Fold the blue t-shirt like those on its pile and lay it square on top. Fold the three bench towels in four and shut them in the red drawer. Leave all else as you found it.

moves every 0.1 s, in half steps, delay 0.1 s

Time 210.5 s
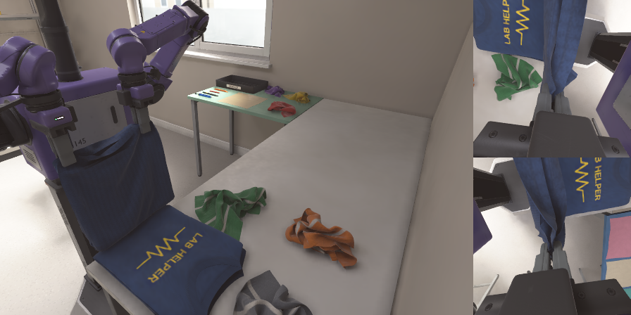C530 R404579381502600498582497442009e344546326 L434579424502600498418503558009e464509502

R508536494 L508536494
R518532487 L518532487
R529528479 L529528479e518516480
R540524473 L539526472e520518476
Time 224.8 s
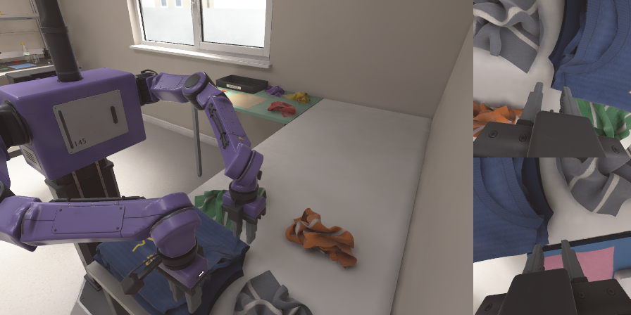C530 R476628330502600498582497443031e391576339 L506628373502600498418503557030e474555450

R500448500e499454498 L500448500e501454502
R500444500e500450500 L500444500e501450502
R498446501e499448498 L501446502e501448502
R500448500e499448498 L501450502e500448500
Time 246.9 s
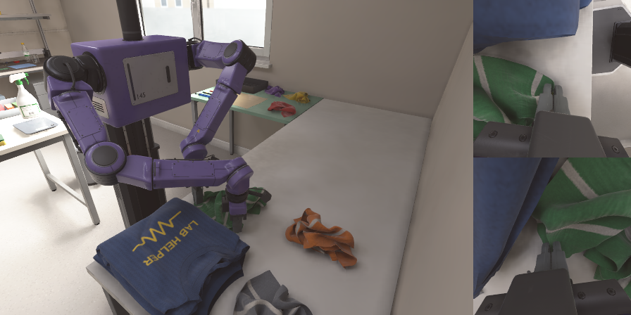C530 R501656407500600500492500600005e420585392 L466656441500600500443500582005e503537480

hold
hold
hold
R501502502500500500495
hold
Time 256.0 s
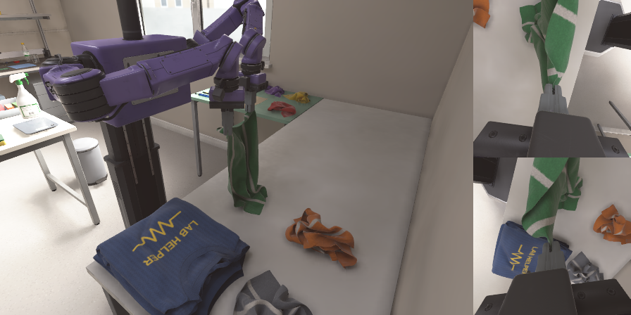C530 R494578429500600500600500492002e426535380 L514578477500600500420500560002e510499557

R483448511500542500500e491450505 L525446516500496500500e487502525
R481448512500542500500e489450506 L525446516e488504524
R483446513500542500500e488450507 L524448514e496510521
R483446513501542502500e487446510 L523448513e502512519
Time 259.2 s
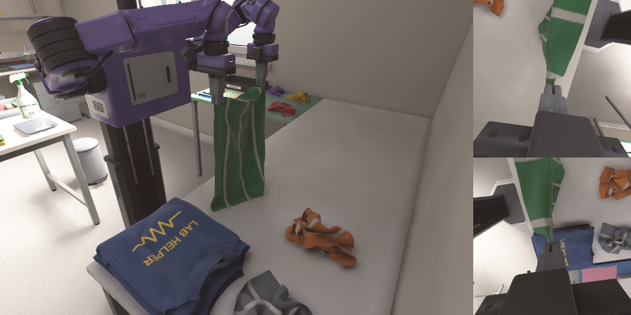C530 R487559433500600500582500442002e421516383 L522559482500600500419500558002e509502565

hold
R497494500499500498500 L498494501499500498500
R494488499498500497500 L496488501498500497500e503508508
R487478500496500495500 L490480503496500495500e504514512
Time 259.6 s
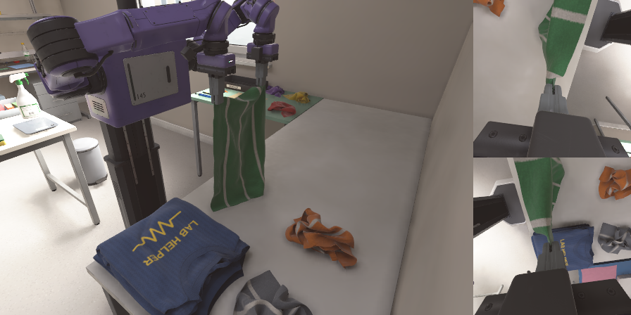C530 R487558433501600500582499442002e420515383 L522558482501600500419501558002e509503565

R483472501496502495500 L486472505496500495500e505518514
R479464499495502494500 L485466507495500494500e502518516
R478460497494500492500 L482460506494500492500e502516516
R476456498494500492500 L482458506494500492500e501514514
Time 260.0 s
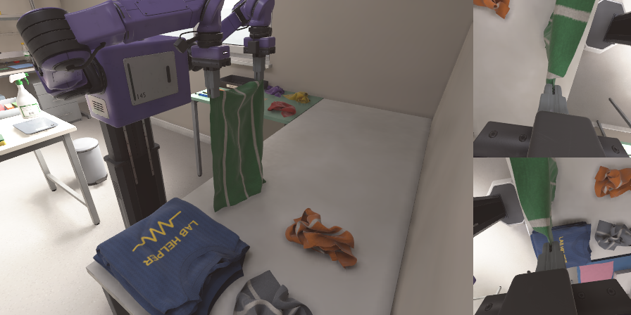C530 R483552433505600496581493442002e417511382 L519552483505600496419507558002e510506568

R476456498494500492500 L482456506495500491500e501512512
R474456500494500492500 L482458506495500491500e502512509
R476458498494500492500 L479458506494500492500e501510507
R479460499494500492500 L482460506494500492500e501508507
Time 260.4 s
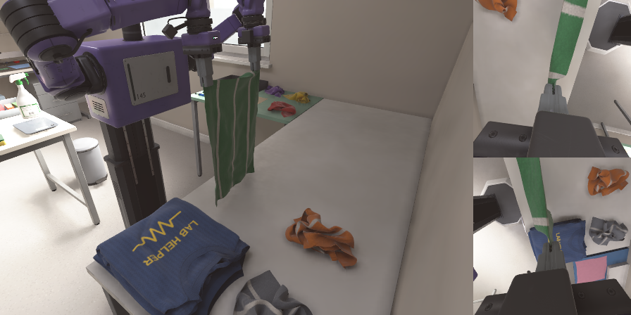C530 R479544433511599493581487443002e412507382 L516544484511599492419513558002e510508570

R480464498494500492500 L485464507495498494500e498502507
R484472499 L488472504496500495500
R487480500498500497500 L492480503498500497500
hold
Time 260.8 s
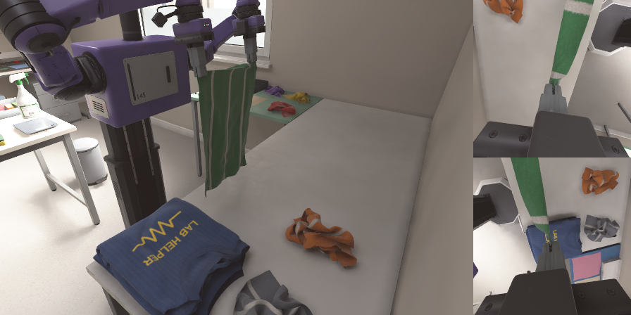C530 R476539433514599491581483443002e408504383 L514539485513599490420517557002e509508571

L500496500
hold
hold
hold
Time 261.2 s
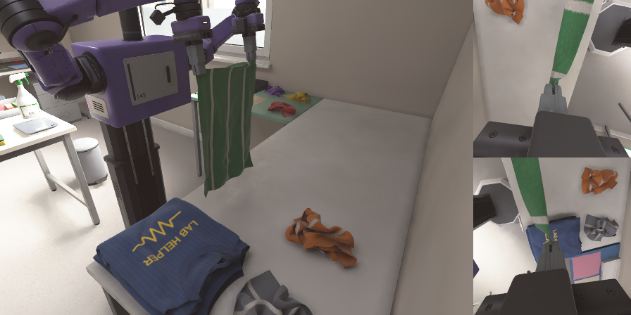C530 R476539433514599490581483443002e408503383 L514539485513599490420517557002e509508571

hold
hold
hold
hold
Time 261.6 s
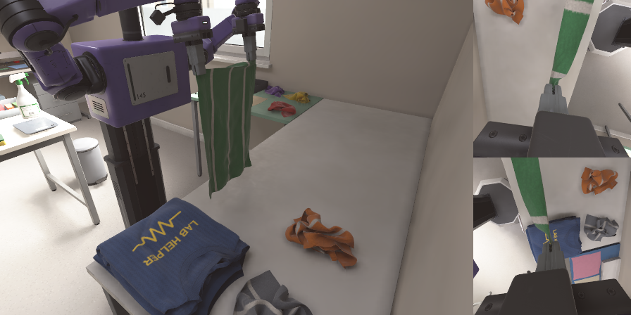C530 R476539433514599490581483443002e408503383 L514539485513599490420517557002e509508571

hold
hold
hold
hold
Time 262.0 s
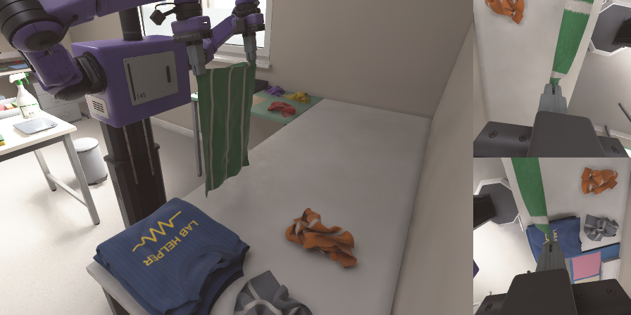C530 R476539433514599490581483443002e408503383 L514539485513599490420517557002e509508571

hold
hold
hold
hold
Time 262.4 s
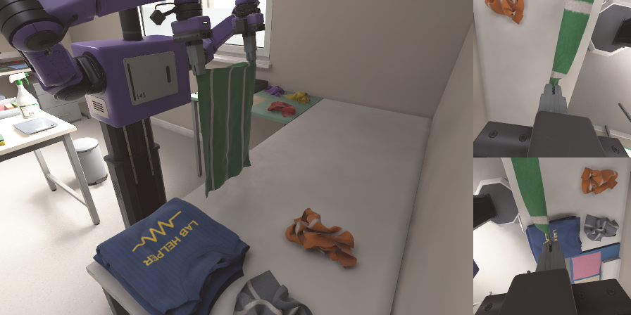C530 R476539433514599490581483443002e408503383 L514539485513599490420517557002e509508571

hold
hold
hold
hold
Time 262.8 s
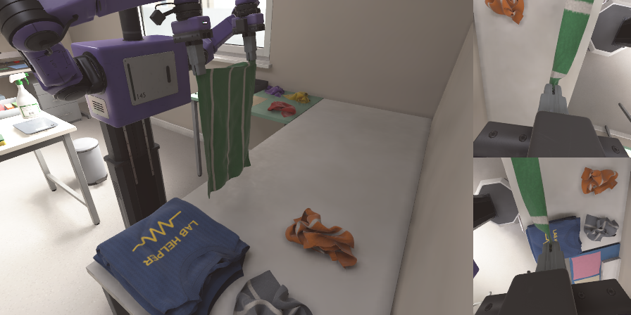C530 R476539433514599490581483443002e408503383 L514539485513599490420517557002e509508571

hold
hold
hold
hold
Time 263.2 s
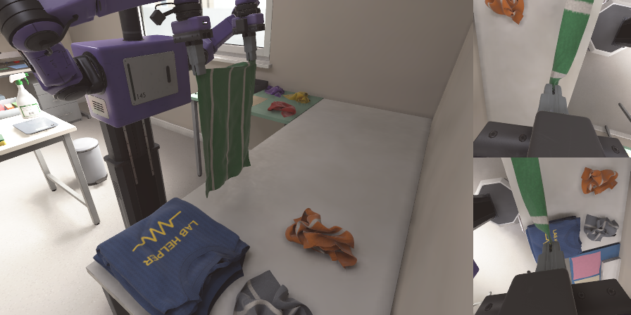C530 R476539433514599490581483443002e408503383 L514539485513599490420517557002e509508571

R502500499 L502500499
R513500490499500498500 L512500493
R527500479 L527500482500500497500
R547500466 L548500468
R562502457e532520503 L564502455
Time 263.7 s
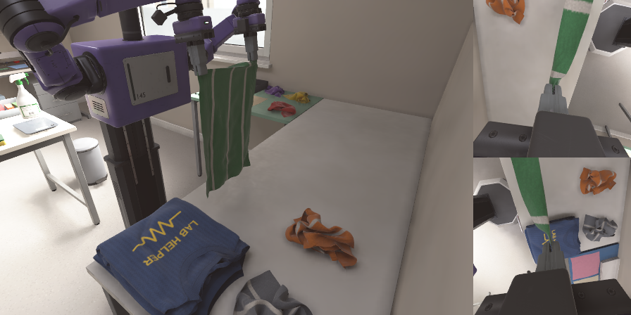C530 R479539431514598490580483443002e410504383 L516539483514599490420517557002e510507569

R578502447499500498500e541526504 L578504447499500498500
R584506442498500497500e546528507 L585504444
R586506441e544526511 L587506443498500497500
R581508445e543526513 L582508446
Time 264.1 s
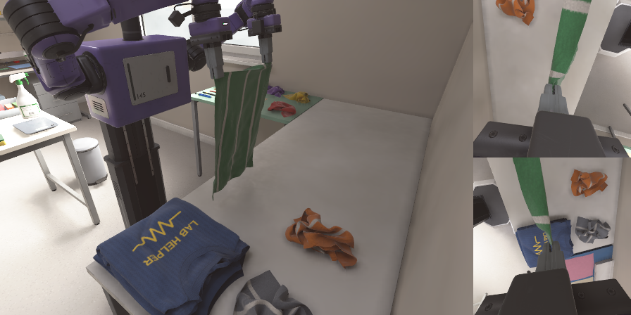C530 R493540421514598490580482443002e417509384 L530539474514599490420517557002e514505559

R575508450498500497500e541526514 L575508450496500495500
R567510453e539524515 L567510453
R561512458498500497500e535524516 L562510457
R556512461498500497500e532522515 L556512461498500497500
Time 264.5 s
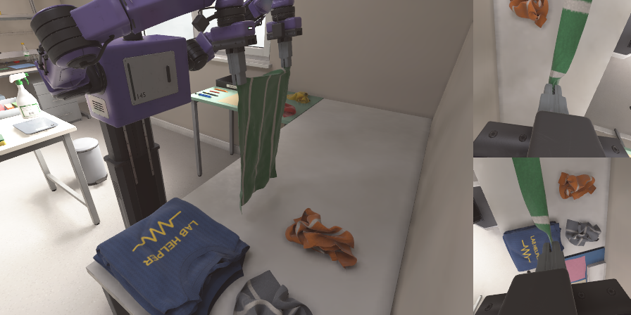C530 R506541412515598489580481444002e425513387 L543541465515598489420519557002e517506550

R551516465e529522515 L551516465
R545522467498500497500e527524512 L545522467
R541530471 L541532471
R534536476 L534538476
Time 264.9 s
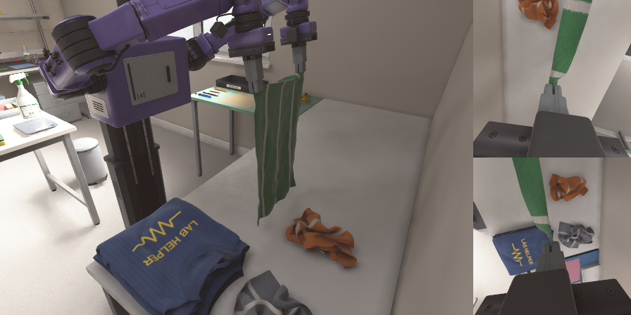C530 R516545406516598488580480444002e430517390 L553545458516598488420520557002e519508543

R522538486500500500500 L521538484
R506538495 L506536495500498500500
R486534508501500502500 L487534510501500502500
R471532518502502503500 L473532521502500503500
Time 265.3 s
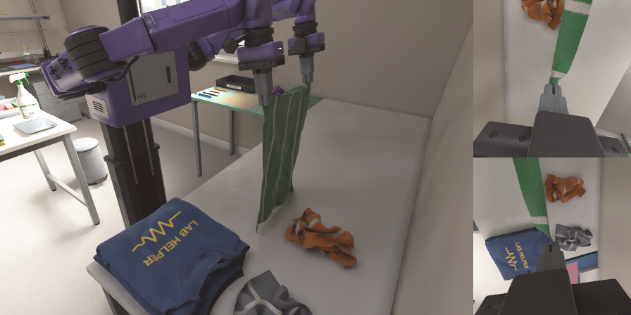C530 R519551404516598488580480444002e431520389 L556552456516598488420520557002e521510542

R462530527504502505500e482514476 L462530527504500505500e503514530
R461530528504500505500 L461530528504500505500
R462532527505500506500 L461532528505500506500
R462536527505500506500 L464536528505500506500
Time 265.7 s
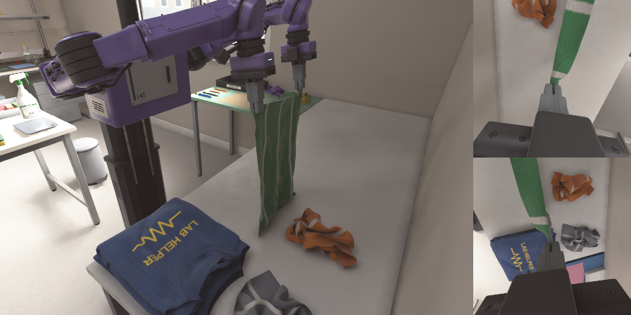C530 R512557408514598490580483443002e427523385 L550557461514599490420517557002e521512548

R461536528506500508500 L461536528505500506500
R459536529505500506500 L459536529505500506500
R458536527505500506500 L458534530505500506500
R456536529503500508500e485516484 L458536530505500506500
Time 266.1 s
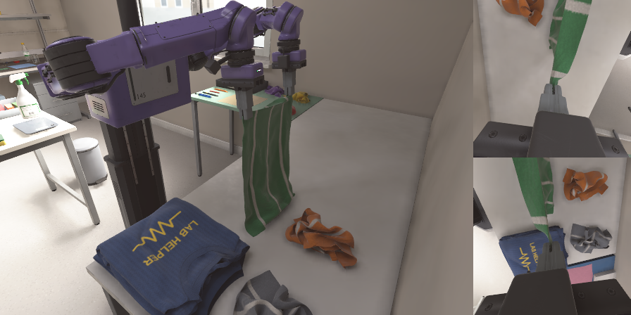C530 R505564413510599493581488442002e424524382 L543564466510599493419512558002e521514553

R458536530505500509500 L459536529506498508500
R458538530506500508500 L459538529506500508500
R459538529505500506500 L460538531506500508500e500516523
R459538529505500506500 L459538529505500506500e501520524
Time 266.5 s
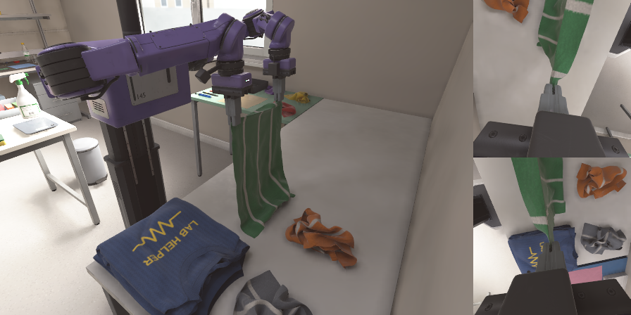C530 R498570418506600496581493442002e422527379 L535570471506600496419507558002e520516557

R459536529505500506500 L459538529505500506500
R461538528506500508500 L459538529505500506500
R461538528505500506500 L462538529505500506500
R461540528503500508500e493520491 L461538528505500506500
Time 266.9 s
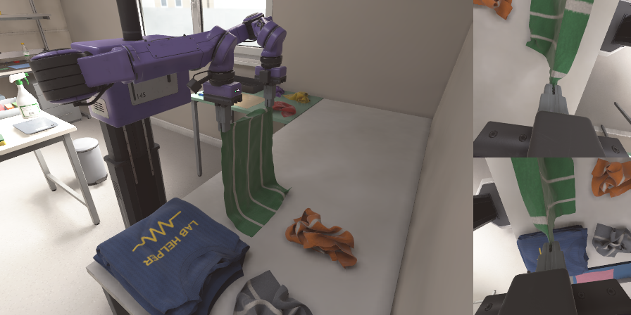C530 R491577423502600499582498442002e420529377 L528577476502600498419503558002e520519561

R460540526503500508500 L461538528505500506500
R462540527505500506500 L461540528505500506500
R462540527505500506500 L462540529505500506500
R461540528505500506500 L462540527505500506500
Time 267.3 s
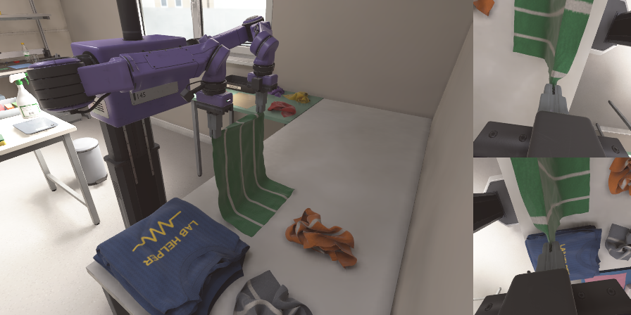C530 R483585429498600502582502442002e418532376 L520585482498600501419497558002e520522564

R461540528505500506500 L462540527505500506500
R462540527505500506500e495524494 L462540527505500506500
R462538527505500506500e495528494 L464540528505500506500
R462538527503500508500 L464538528505500506500
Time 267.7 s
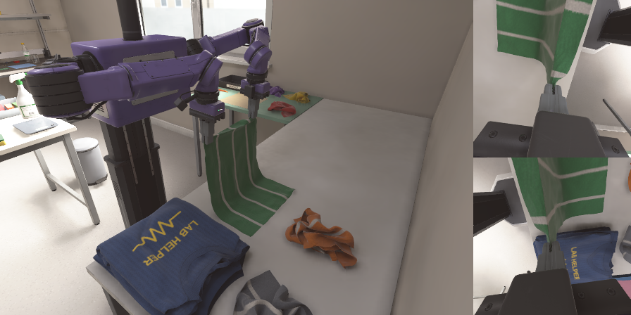C530 R477592433495600504581507442002e417536375 L514591486495600503419494558002e520525567

R462536527503500508500 L462536527505500506500
R464536525505500509500 L462536527505500506500
R464536525506500508500 L464536525506500508500
R463536524505500506500 L464534525506500508500e500522510
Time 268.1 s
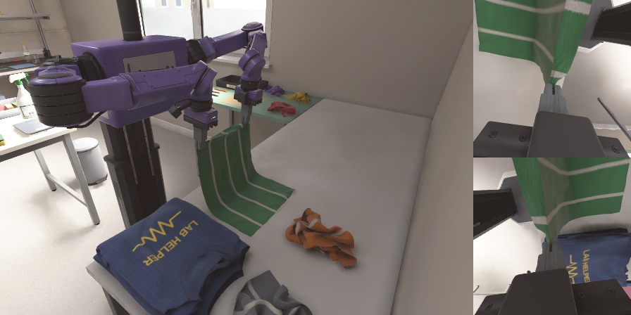C530 R471598438490599506581512442002e417539374 L508598491491599506419489558002e519528569

R467532523505500506500 L467530523505500506500
R470526520 L472528522504500505500
R478520514504500505500 L479522516502500503500
R483514511e498516497 L484516512502500503500
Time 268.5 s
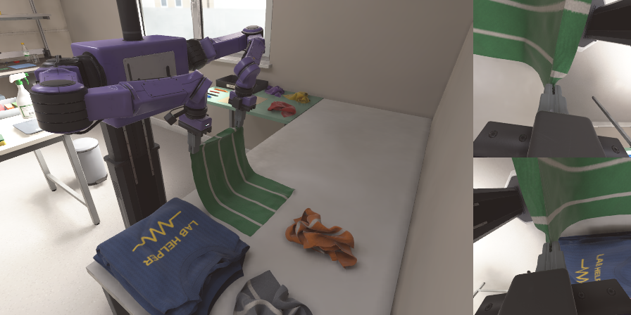C530 R465604442487599509581516443002e417542374 L502604494487599509420484557002e519531571

R491508505
hold
hold
R500500500
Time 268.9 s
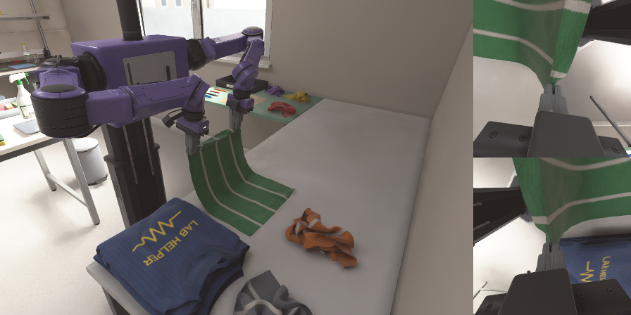C530 R463605443486599510580517443002e417543374 L501605496486599510420483557002e519532571

hold
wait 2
R505500496 L505502496
R508502491 L511502491
R518504484 L518504484
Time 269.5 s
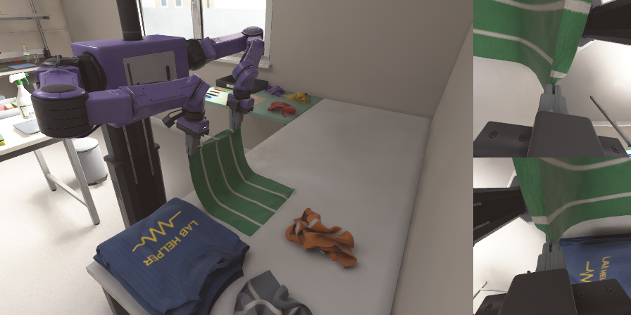C530 R464605442486599510580517443002e417543374 L501605495486599510420483557002e519531570

R524506479500502500500 L526506478
R530510474 L532510470
R532512470500502500500 L538512468500502500500
R534514469500502500500e500514500 L540514467
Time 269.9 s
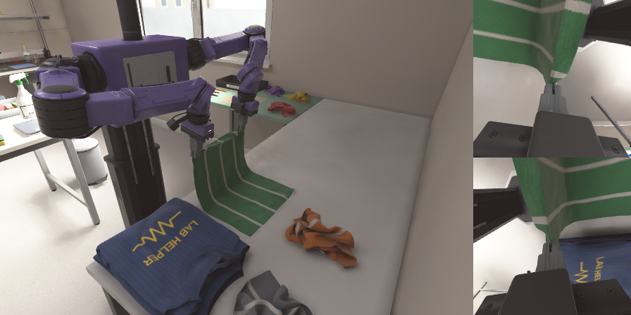C530 R469607438486598510580517442002e417544374 L507607490486598510420483557002e522530565

R534514469500502500500e501520502 L538514468500502500500
R535516470500502500500 L538516468e514502466
R534518471 L537516469500502500500
R534520471499502498500 L537520469499502498500
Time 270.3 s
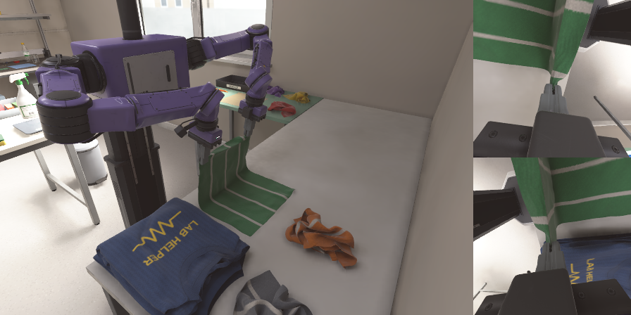C530 R475610433486598510579518442002e418547375 L513610484485598510421482558002e524529558

R532520473 L535520470
R530522474499502498500 L535524470499502498500
R529526472499502498500 L534526471499504498500
R529528472499504498500 L534528471
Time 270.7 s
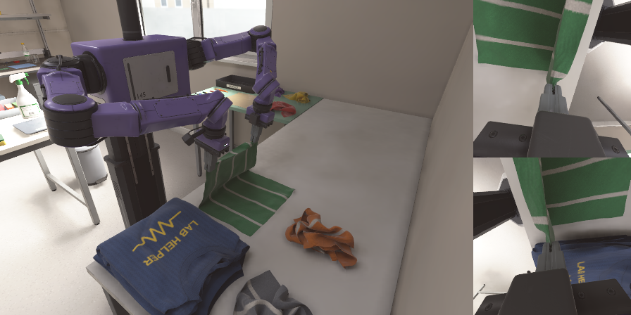C530 R481614428487599510579517441002e419549375 L520614479486599510422483560002e526530552

R530532474 L534530471499502498500
R530534477499502498500 L534534471499502498500
R527536476499502498500e509526508 L533536474498502497500e508520468
R527536476e506526508 L532536475e507524469
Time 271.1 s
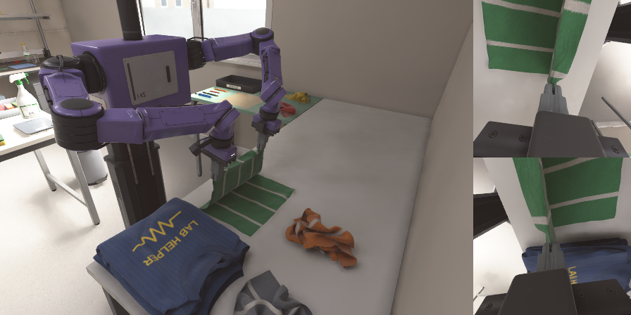C530 R487621423487599510578516439002e421552377 L527621474487599510422484561002e528532546

R527536476499502498500e507526509 L530536474498502497500e507524469
R526536478498502497500e507522509 L530536474
R526536478498504497500 L529536475499502498500
R524536479 L528538478499502498500
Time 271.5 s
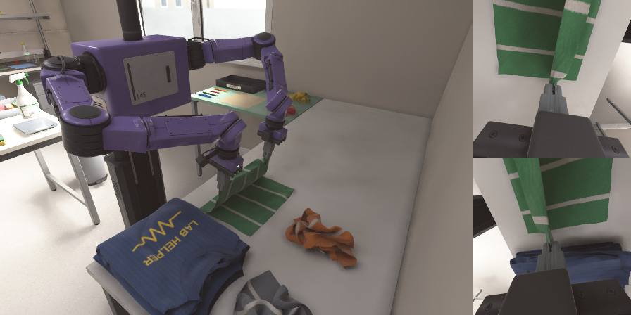C530 R491627419489599509577515438002e423557379 L531627470488599509423485562002e529537540

R524536479499502498500 L527536476499502498500
R522536480499502498500 L527536476498502497500
R522536480498502497500 L526536478
R521538481 L526536478498502497500
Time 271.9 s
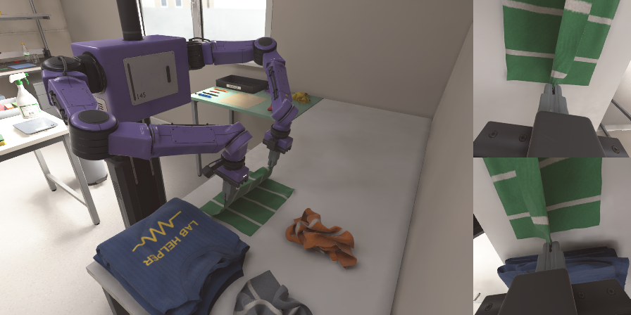C530 R495633416489599509576514437002e425560381 L536633465489599508423486563002e529540534

R521538481498502497500e508524514 L525536480
R521536481e507526515 L525536480498502497500
R521536484498502497500 L522538480
R519536482 L522538480498502497500
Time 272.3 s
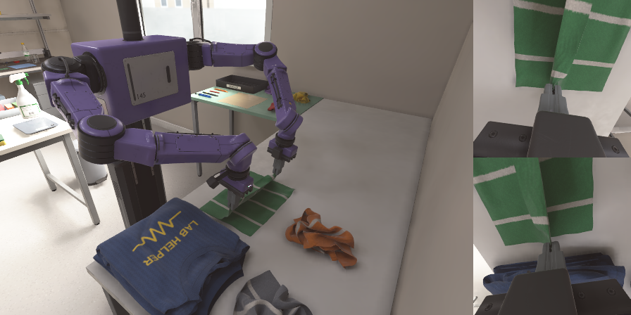C530 R499641412491599508576512436002e426564384 L541641461490599507424488564002e529544529

R519536485498502497500 L521536481
R518534484 L521534484498502497500
R517534487499502498500 L519532485e495530481
R516532488499502498500 L517532487
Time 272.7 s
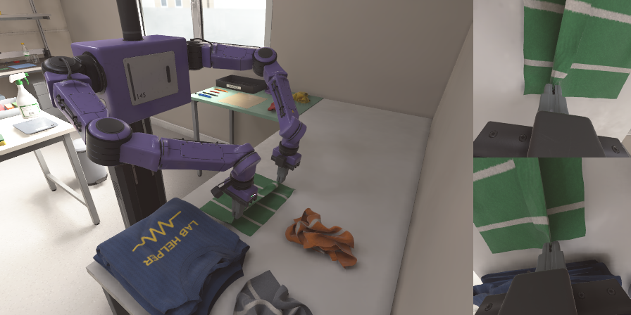C530 R502646410492599507576511435002e429567387 L544646459492599506424490565002e528549524

R514532489 L516532488500502497500
R513528490 L516528488
R511526491499500498500 L513524490
R509518493 L509518493499500498500
